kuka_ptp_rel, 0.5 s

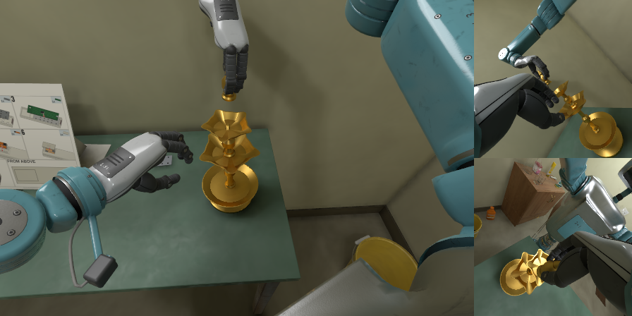R joints 120 24 -110 57 139 -115 -131, 497 -211 342, 6 2 -100, -97 23 -5, 22, tips 15 26 124, 21 63 126, 4 64 126. L joints 121 27 -127 133 164 37 -59, 403 -61 268, 28 -52 -81, -38 71 -59, 24, tips 15 -28 124, 21 -66 125, 4 -66 125. Torso joints 298. Base. Head -28 49. Camera 141 -36 571, 58 -31 -75, -46 -89 0

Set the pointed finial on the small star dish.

R: PTP_REL {A1 8.12, A2 -7.48, A3 -15.59, A4 5.56, A5 6.00, A6 0.12, A7 -18.58}
R: GRIP(7.6)
L: PTP_REL {A1 0.05, A2 -0.02, A3 0.01, A4 0.03, A5 0.05, A6 0.02, A7 0.00}
L: GRIP(23.9)
